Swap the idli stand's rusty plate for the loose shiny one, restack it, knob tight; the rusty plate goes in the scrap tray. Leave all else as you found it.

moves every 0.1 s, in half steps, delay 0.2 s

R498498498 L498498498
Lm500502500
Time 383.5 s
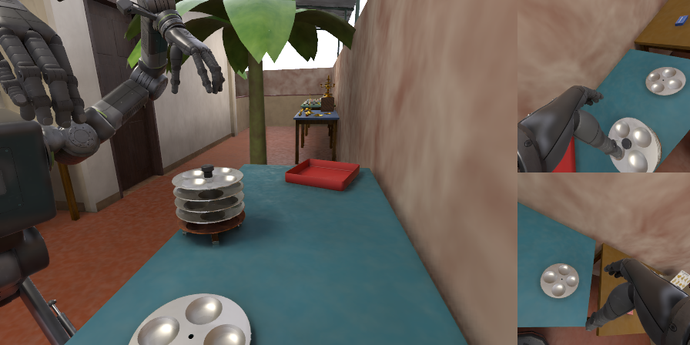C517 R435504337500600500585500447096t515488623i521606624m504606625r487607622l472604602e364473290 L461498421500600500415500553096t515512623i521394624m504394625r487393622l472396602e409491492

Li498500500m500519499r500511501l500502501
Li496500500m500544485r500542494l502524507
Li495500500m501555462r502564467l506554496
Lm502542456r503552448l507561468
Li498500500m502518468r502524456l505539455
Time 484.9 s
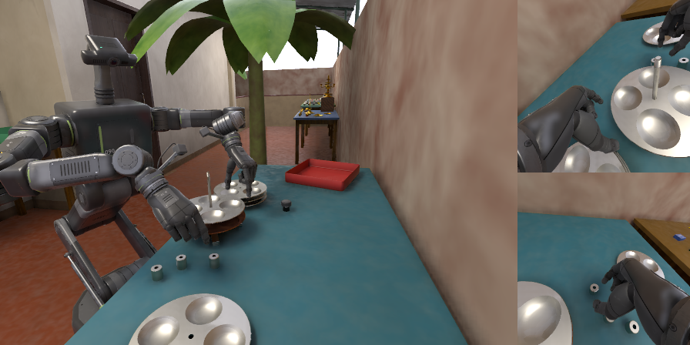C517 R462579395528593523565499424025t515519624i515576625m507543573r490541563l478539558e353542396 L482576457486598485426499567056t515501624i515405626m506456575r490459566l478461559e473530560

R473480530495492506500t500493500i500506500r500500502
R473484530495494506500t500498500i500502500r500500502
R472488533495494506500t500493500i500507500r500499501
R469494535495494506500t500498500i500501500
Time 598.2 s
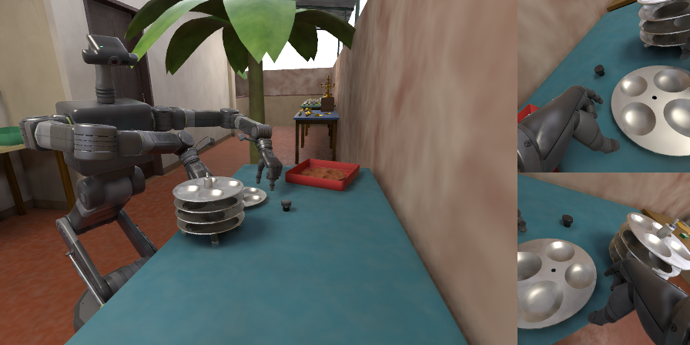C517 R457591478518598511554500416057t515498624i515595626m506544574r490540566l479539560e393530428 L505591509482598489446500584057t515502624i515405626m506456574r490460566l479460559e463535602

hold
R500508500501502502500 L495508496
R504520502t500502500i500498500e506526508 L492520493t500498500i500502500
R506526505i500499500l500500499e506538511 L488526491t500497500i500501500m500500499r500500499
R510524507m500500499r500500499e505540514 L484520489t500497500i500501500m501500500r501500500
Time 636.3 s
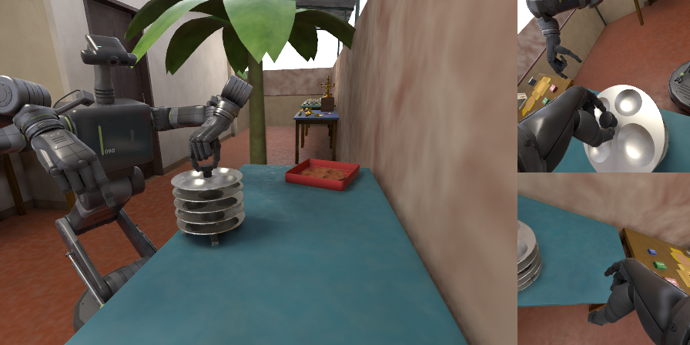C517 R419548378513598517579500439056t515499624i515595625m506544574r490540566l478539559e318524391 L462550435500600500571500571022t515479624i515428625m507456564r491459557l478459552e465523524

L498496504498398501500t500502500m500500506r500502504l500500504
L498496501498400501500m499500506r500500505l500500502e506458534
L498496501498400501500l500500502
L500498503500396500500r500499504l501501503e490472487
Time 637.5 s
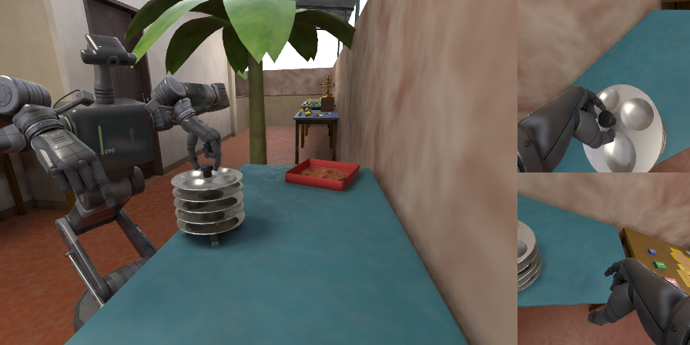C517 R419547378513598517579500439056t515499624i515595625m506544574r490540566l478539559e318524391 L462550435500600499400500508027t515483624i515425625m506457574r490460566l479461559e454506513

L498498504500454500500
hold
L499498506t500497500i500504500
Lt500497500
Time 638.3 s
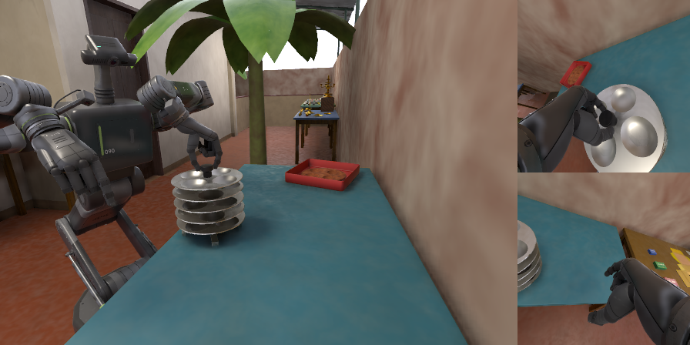C517 R419547378513598517579500439056t515499624i515595625m506544574r490540566l478539559e318524391 L462550436500600500409500459019t515476624i515429625m506457574r490460566l479461559e446505504

L500498503500534500500t501483496i502520495r500500497l501500497
L500498503500578500500t501483496i502520495m500500497
L500498503500608500500t502482495i503521494m500500497r500500497l501499497e566488586
L500498503498618501500m500500497r500500497
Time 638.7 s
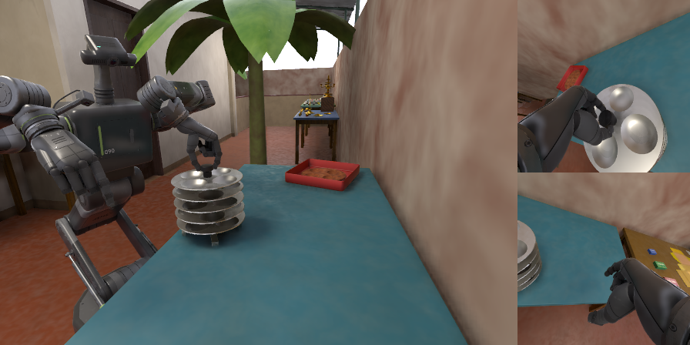C517 R419547378513598517579500439056t515499624i515595625m506544574r490540566l478539559e318524391 L462550435500600501402500483016t515474624i515430625m506457571r490460563l479461557e451504510

L500498503498618501500m500500497l500500498e562510594
L498500501500618500500m500500497r500500497l500500498
L498500501500616500500
L498500501498612501500t501482495m500500497r500499497l500499498e535542556
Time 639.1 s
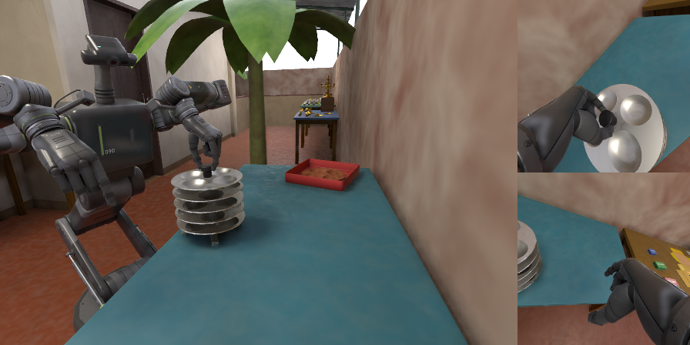C517 R419547378513598517579500439056t515499624i515595625m506544574r490540566l478539559e318524391 L463550436500600501421500561016t515474624i515431625m506457567r491460560l479460554e463506528

L498500501498608501500
L498498501498602501500
L498498501500602500500m500499498r499499499l500499499
L498498501500600500500
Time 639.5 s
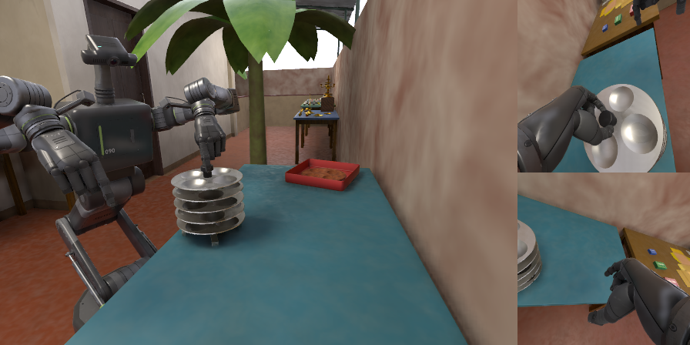C517 R419547378513598517579500439056t515499624i515595625m506544574r490540566l478539559e318524391 L463550436500600500483500599016t515474624i515431625m506457565r491459558l479459552e469514537

L497500500500600500500
L498500501498604501500t502481495m500499499r500499499l500500499
L497500502498608501500
L497500502500588500500t500490498i501509498
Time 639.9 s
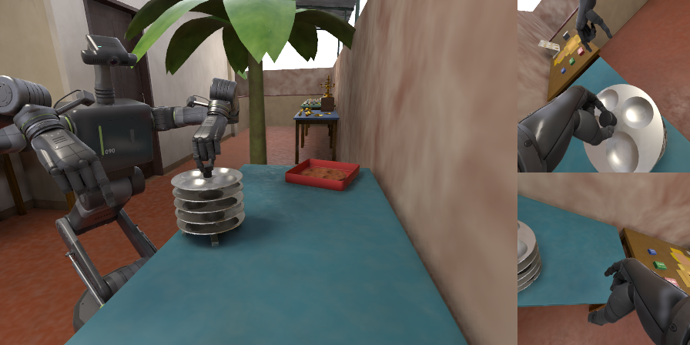C517 R419547378513598517579500439056t515499624i515595625m506544574r490540566l478539559e318524391 L463550435500600500551500586017t515475624i516432625m506455563r490458557l478458551e467522528

L497500502500550500500t499500500i499500500m500501501r500501501l500500501
Lt499500500i500499500l500500501
L498500504502502499500t499500500i500498500
L498500504502476499500t499501500i500497500
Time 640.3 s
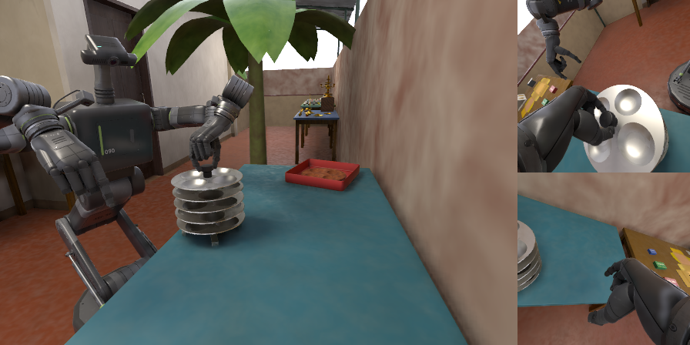C517 R419547378513598517579500439056t515499624i515595625m506544574r490540566l478539559e318524391 L462550435499600499581501559020t516478625i515431625m506456563r490459557l478458552e461522517

L500498503502438499500i500497500
L501498504502408499500t500504499i500496500m500500504r500500502l500500501e542498581
L499498506500398500500i500496500m500500506r500502503l501503503
L498496504497396500500t500503500m500501507r500501506l501502504
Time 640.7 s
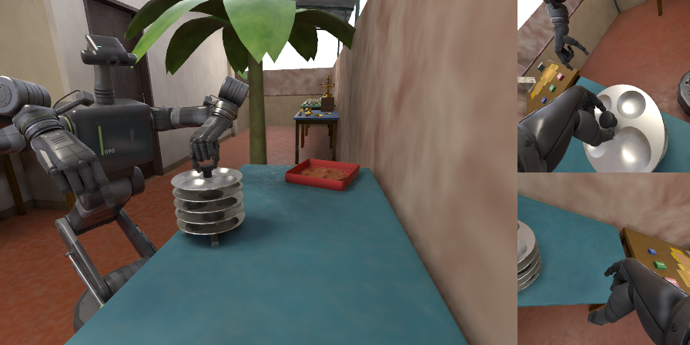C517 R419548378513598517579500439056t515499624i515595625m506544574r490540566l478539559e318524391 L463550435500600501555499584023t515480624i515427625m506456564r490459558l478458552e466523527

L497496502497398500500m500500506r500500504l500501502
L497496502500400500500m500500505r500500503l500500502e499454518
L498498501500398500500t500499500r500500502e491464492
L500498503500392500500r500500502l501500502
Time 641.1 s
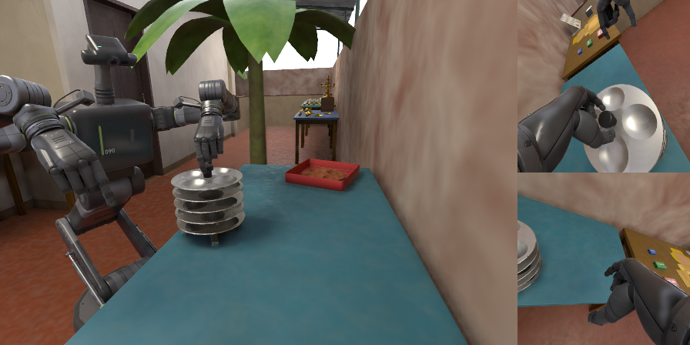C517 R419547378513598517579500439056t515499624i515595625m506544574r490540566l478539559e318524391 L462550436501600500487500599028t515483624i515425625m506456573r490460563l478460555e469516536

L498498501498386501500r500500502
L498496501498382501500l500500502
L500498503500380500500r500500501l500500502e450466418
L500498503502380499500
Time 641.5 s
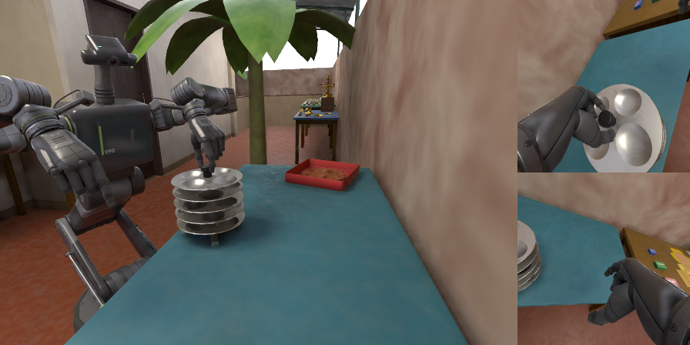C517 R419547378513598517579500439056t515499624i515595625m506544574r490540566l478539559e318524391 L462550435500600500421500562027t515482624i515424625m506456574r490460565l479461558e464510528

L500496503502380499500e429484401
L498498504501380502500e421490404
L498496504500400500500t500495500i500504500
L498496504502444499500
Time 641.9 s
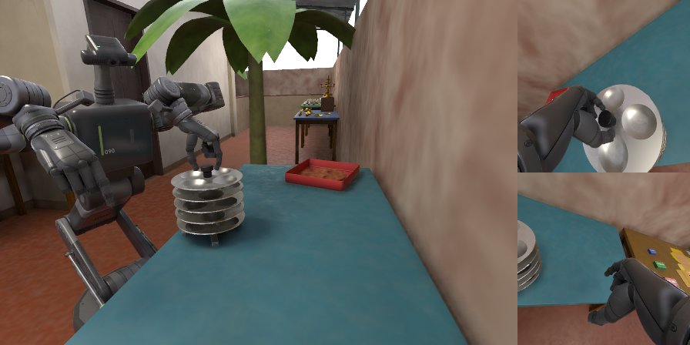C517 R419548378513598517579500439056t515499624i515595625m506544574r490540566l478539559e318524391 L463550435500600500401500483027t515482624i515424625m506456574r490460566l478461559e451506510

Li500504500
L501498504501496502500t500496500i500504500
L498498504t500496500i500504500
Lt500496500i500504500
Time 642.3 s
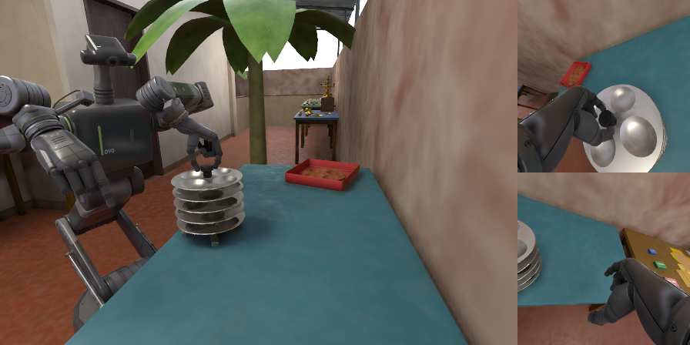C517 R419547378513598517579500439056t515499624i515595625m506544574r490540566l478539559e318524391 L463550435500600500409500459020t515477624i515428625m506456574r490460566l478461559e446506504

Lt500498499
Lt501491498i501511498m500500498r500499498l501500499
Lt501484496i502518495m500500497r500500497l501500497
L500498503500522500500t501482495i502520494m500500497
L500498503500566500500t501481495i502521494m500500497r500500497e536472550
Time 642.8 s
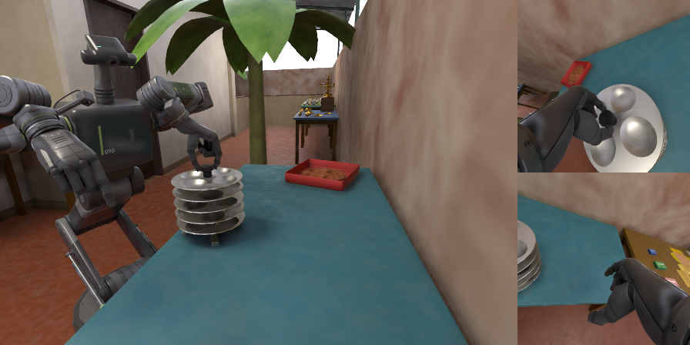C517 R419547378513598517579500439056t515499624i515595625m506544574r490540566l478539559e318524391 L462550435500600501409500459017t515474624i515430625m506456572r490460564l479461558e446506504

L500498503498602501500m500500497r500500497l500500498
L498498504498616501500m500500497l500500498
L498500504498618501500m500500497r500500497l500499498
L498500504498620501500
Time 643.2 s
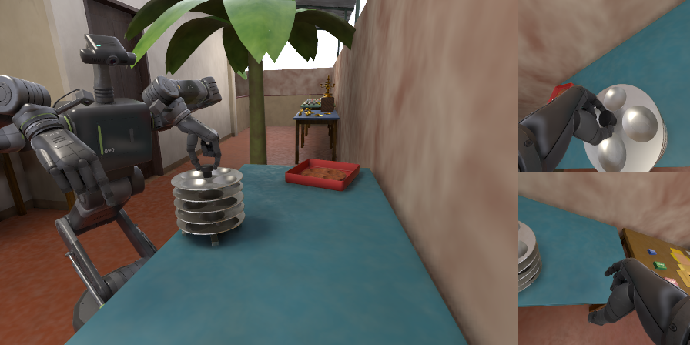C517 R419547378513598517579500439056t515499624i515595625m506544574r490540566l478539559e318524391 L462550436500600501401500517016t515474624i514430625m506456568r490460561l479461555e456503517

L497500502500618500500i504521494m500500497r500499497l500499498e550534582
L497500502500614500500
L498500501498610501500m500500497l500499498
L498500501500604503500m500499498r499499499
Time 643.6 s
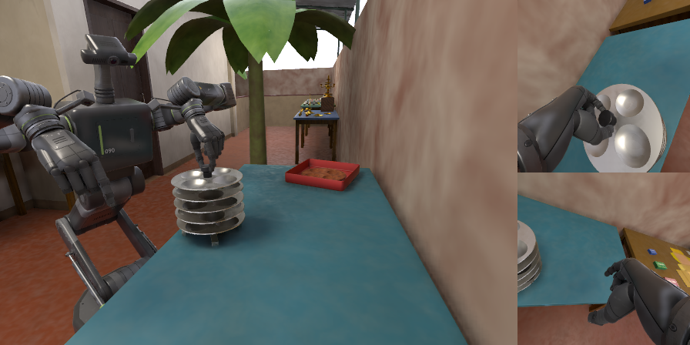C517 R419548378513598517579500439056t515499624i515595625m506544574r490540566l478539559e318524391 L462550436501600501446500584016t515474624i515430625m506456565r490459558l479459553e466509534

L498500501498602501500
L498500501500600500500
L497500502500598500500r500499499l500500499e491528462
L497500502501602502500
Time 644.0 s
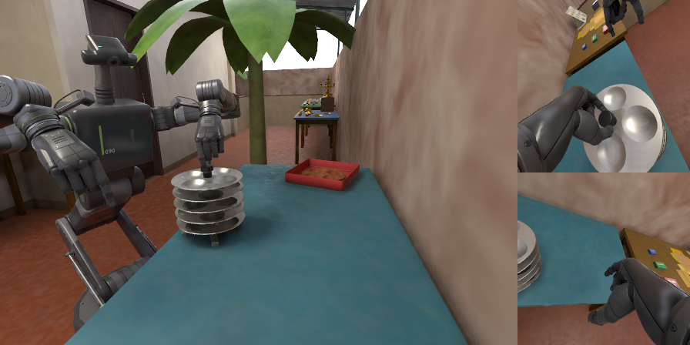C517 R419547378513598517579500439056t515499624i515595625m506544574r490540566l478539559e318524391 L463550436501600500513500599017t514474624i516431625m506455563r490459557l478458552e469519535

L497500502500604500500
L497500502498596501500t501487497i501513497
L497500502500562500500t500497499i500503499
Lt499500500i500499500
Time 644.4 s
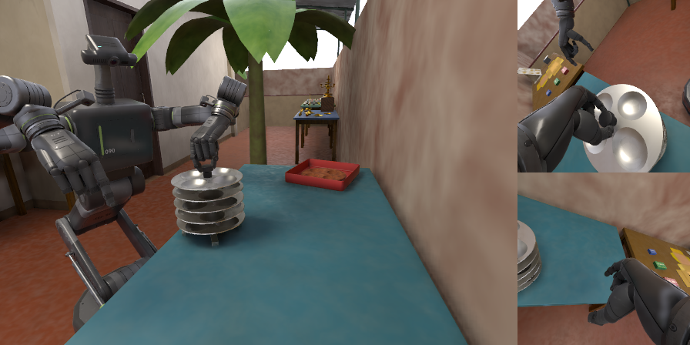C517 R419547378513598517579500439056t515499624i515595625m506544574r490540566l478539559e318524391 L463550436500600499574500568017t515475624i516431625m506455563r490458556l478459551e463522521

Lt499500500i501497500
L499500506500486500500t499500500i501497500e510496513
L500500503500450500500t500501500i500497500
L501498504500416500500t501504499i500495500m500501503r500501502l500500501
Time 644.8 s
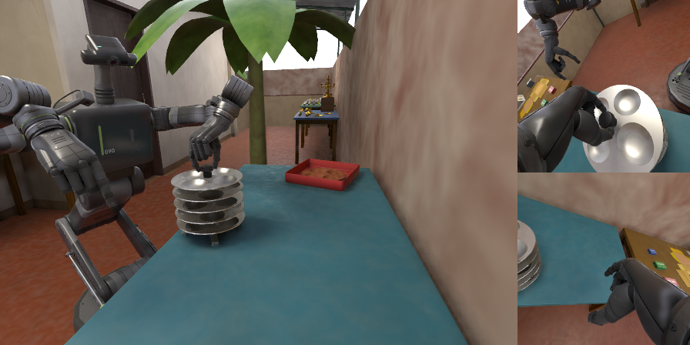C517 R419547378513598517579500439056t515499624i515595625m506544574r490540566l478539559e318524391 L462550436500600500579500562021t514478625i516429625m506455563r490458556l478459551e462521519

L499498506500400500500t501505499i499496500m500500506r500502506l500501503e535476582
L498496504499402498500t501504500m500500506r500500505l501502506
L498496501500402500500t500501500m500500506r500501503l500501504
L498498501498404501500m500501505r500500502l500500502e498448527
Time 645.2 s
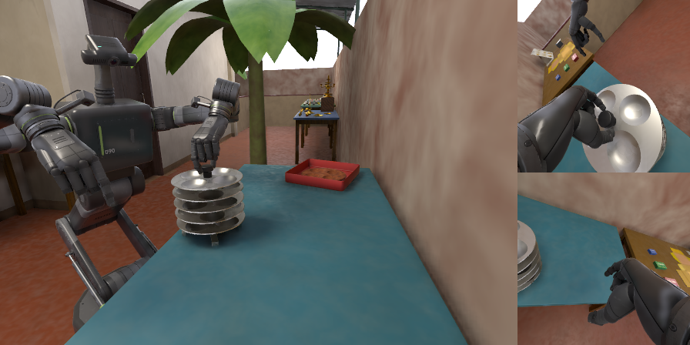C517 R419547378513598517579500439056t515499624i515595625m506544574r490540566l478539559e318524391 L462550436501600500528499596028t514483624i515425625m506456568r490459561l478460554e468517534

L500498503498404501500m500501504r500500502l500500502
L500496503500400500500r500500502
L498496501500396500500r500500502
L498496501500392500500r500500502l501500502e459450443
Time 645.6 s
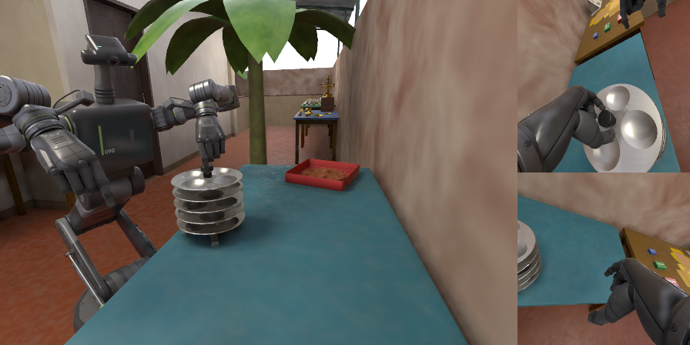C517 R419547378513598517579500439056t515499624i515595625m506544574r490540566l478539559e318524391 L462551436500600501462499592027t514483624i515424625m506457573r490459563l478460557e467506536

L500496500499386498500m500500501r500500502
L501496502499380498500r500500502e442470414
L500500503500380500500l500501501
L500498503500380500500
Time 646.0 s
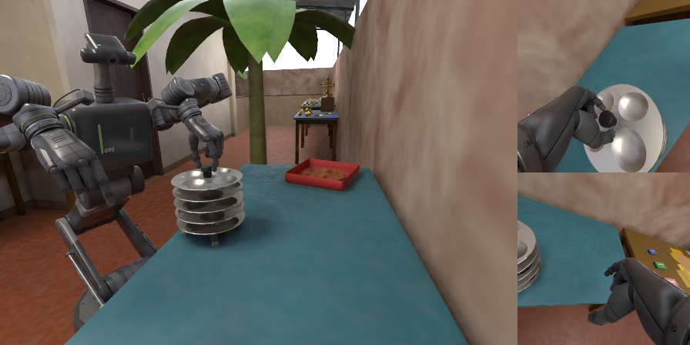C517 R419547378513598517579500439056t515499624i515595625m506544574r490540566l478539559e318524391 L462550436500600500408500539027t514482624i515424625m506457574r490460566l479460559e458498523

L498496501500382500500e433536400
L495500504501412502500t501495500i500504500
L496500505501456502500
Li500504500
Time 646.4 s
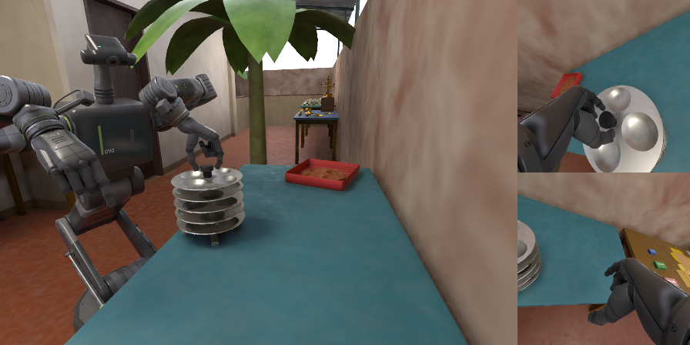C517 R419548378513598517579500439056t515499624i515595625m506544574r490540566l478539559e318524391 L462550435500600500406500465026t515482624i515425625m506457574r490460566l478461560e446502506

L499498506501498502500t500497500i500504500
Li500504500
Lt500497500i500504500
Lt500497500i500499500
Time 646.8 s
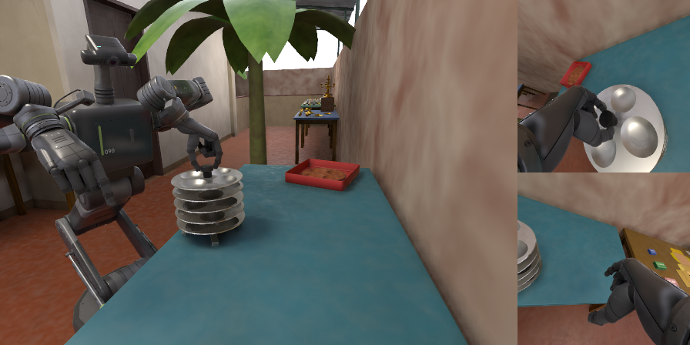C517 R419547378513598517579500439056t515499624i515595625m506544574r490540566l478539559e318524391 L463550436500600500409500459019t515477624i515429625m506457574r490460566l478461560e445503504

Lt500501500i500501500
Lt500494499i501509498m500500498r500500499l501500499
L498500504t501486497i502517496m500500497r500500497l501500497
Lt502481495i503521494m500500497
L497500502m500500497r500500497l501500497
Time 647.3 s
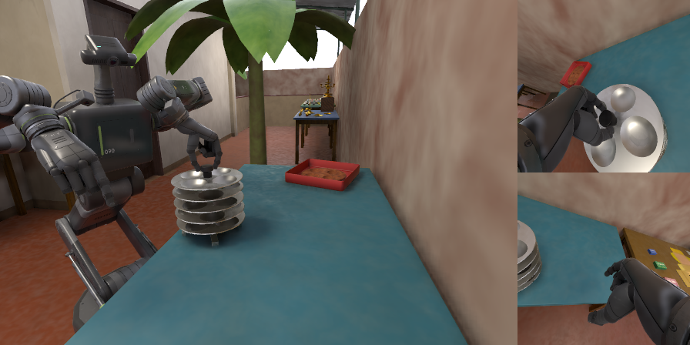C517 R419547378513598517579500439056t515499624i515595625m506544574r490540566l478539559e318524391 L462550436500600501409500459017t515475624i515430625m506457573r490460565l479461559e445503504

Lt501482495m500500497r500500497l501500497
Lm500500497
Li502520494m500500497r500500497l500500498
L498500501500512500500t502476492i504527491m500500497r500500497l500500498
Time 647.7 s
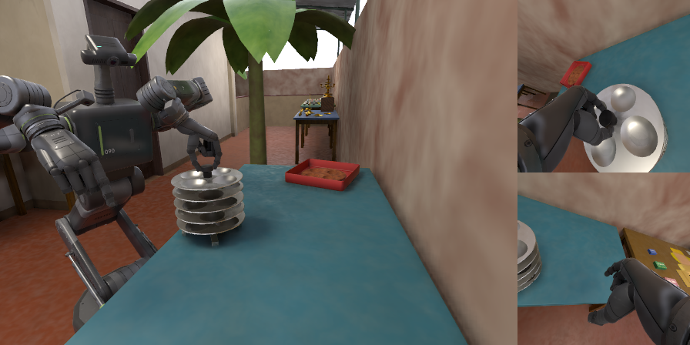C517 R419547378513598517579500439056t515499624i515595625m506544574r490540566l478539559e318524391 L462550436500600501409500459016t516474624i516430625m506457569r490460561l480461555e445503504

L498500501500550500500t503465486i506537484m500500497l500499498
L500500503498586501500m500500497r500499498
L500500503498606501500i505538483l500499499
L500500503498608501500t505467487i506536485m500499498r499499498l500499499
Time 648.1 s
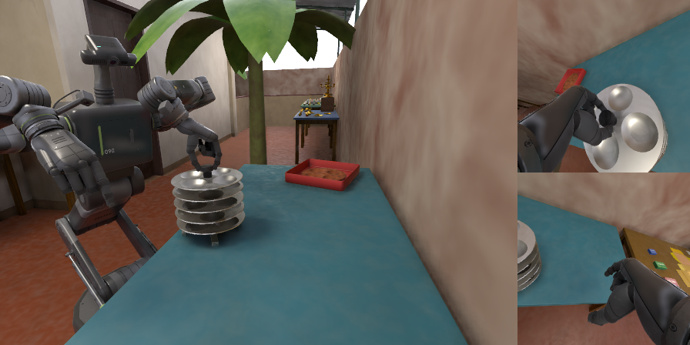C517 R419547378513598517579500439056t515499624i515595625m506544574r490540566l478539559e318524391 L462550436500600501401500489015t515474624i515431625m506457565r490460558l479460553e451501511

L498500501500608500500t504469488i505533487r499499498l500499499e556512583
L498500501500610500500t504472490i505530489m500499499l500499499
L498500501498610501500t503475492i504526491m500499499r500499499l500499499
L497502500498608501500t506477493i498525491r500498499e538542559
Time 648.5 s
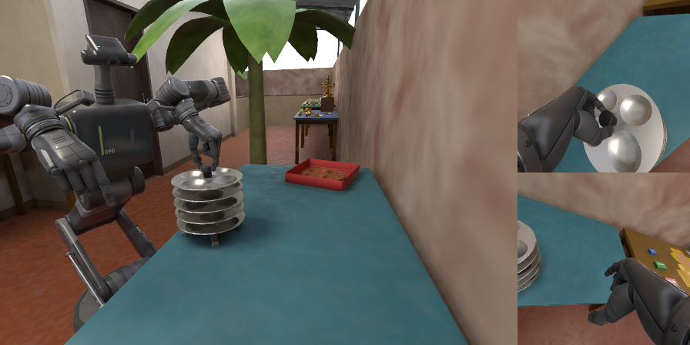C517 R419548378513598517579500439056t515499624i515595625m506544574r490540566l478539559e318524391 L463550436501600501419500559015t513474624i521432625m506456563r490459557l478459552e462503527

L496500501498604501500t512471490i493528488
L501500504498600501500t513472490i499528489
L502500506498600501500t510475492i503523492
L500502503498596501500t504481495i503517495
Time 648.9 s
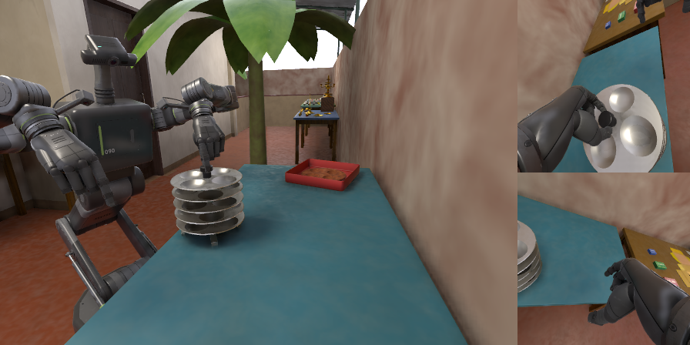C517 R419547378513598517579500439056t515499624i515595625m506544574r490540566l478539559e318524391 L462550435500600501479499598017t516475624i514432625m506455563r490457556l478458551e468512536

L497500502498570501500t498493498i501508498
L497500502498534501500t496501500i500501500
Lt496501500i500499500
L498500504500496500500t498501500i500499500e500494503
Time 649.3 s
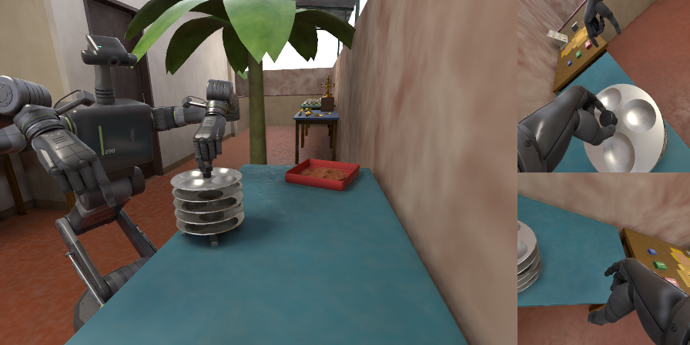C517 R419548378513598517579500439056t515499624i515595625m506544574r490540566l478539559e318524391 L462550435500600500527500596019t517476624i514431625m506455563r490457556l478458551e469519534

L501500504500468500500t499501500i500498500e502480516
L502498503500432500500t499504500i500496500m500500501
L500498503500410500500t499507500i500493500m500501505r500501502l500501501
L498496504499404498500t500505500i501495500m500502507r500502506l501502505
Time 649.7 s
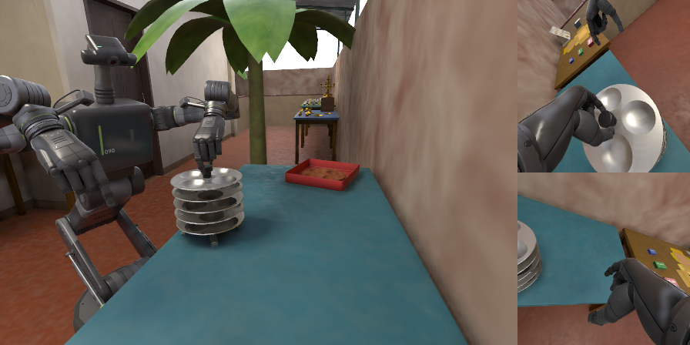C517 R419548378513598517579500439056t515499624i515595625m506544574r490540566l478539559e318524391 L462551435500600500505500600022t515478624i514428625m506455563r490457556l478458551e469516536

L497496502499400498500t500502500i501498500m500502508r500502504l500502504
L498496501500396500500m500500506r500501506l501502504e469448456
L500498500500394500500t500499500i500501500m500499504r500501505l501502503
L501496502500392500500l501501503
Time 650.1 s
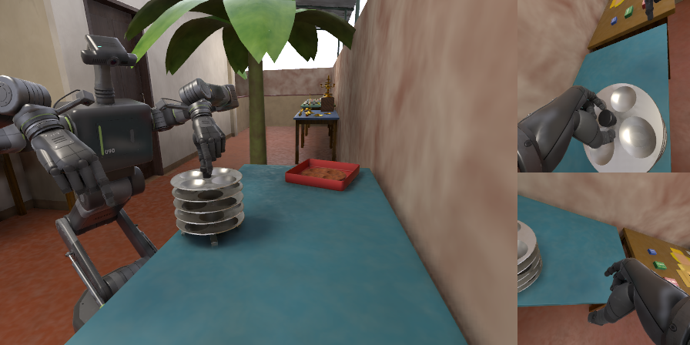C517 R419547378513598517579500439056t515499624i515595625m506544574r490540566l478539559e318524391 L462551436500600500441500580028t515483624i515423625m506457572r490459561l478461555e465506533

L500496503500392500500m500500502
L500496503500392500500r500500501e442486414
L498498501500392500500r500500501l500499501
L497498502500392500500e435524406
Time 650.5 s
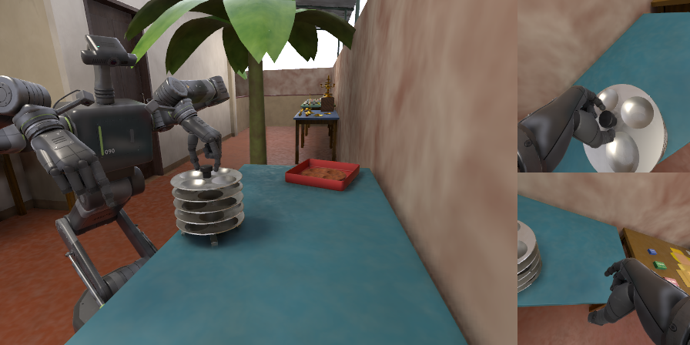C517 R419547378513598517579500439056t515499624i515595625m506544574r490540566l478539559e318524391 L463551435500600500402500518027t515482624i515424625m506456574r490460565l479462558e456501518

L495500504500412500500t500495500i500505500l500499501
L498500504500448500500t500490500i500510500
Lt500496500i500504500
Lt501486497i502514497m500500498r500500498l500500499
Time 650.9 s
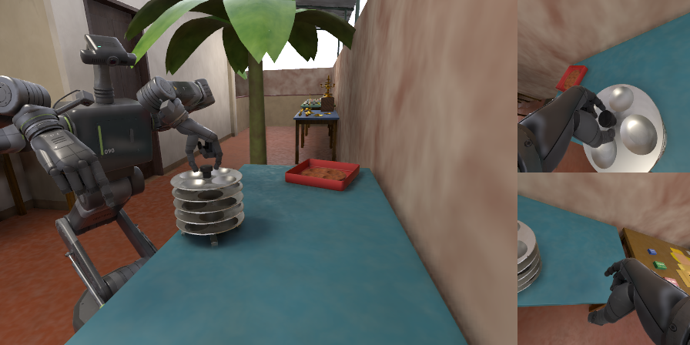C517 R419548378513598517579500439056t515499624i515595625m506544574r490540566l478539559e318524391 L462550435500600500408500460021t515478624i515428625m506457574r490460566l479461559e446504504

Lt503473491i504526491m500500497r500500497l501500497
Lt504463485i506535485m500500497
Li505534485m500500497r500500497l501499497
Lt504463485i506536484m500500497r500500497
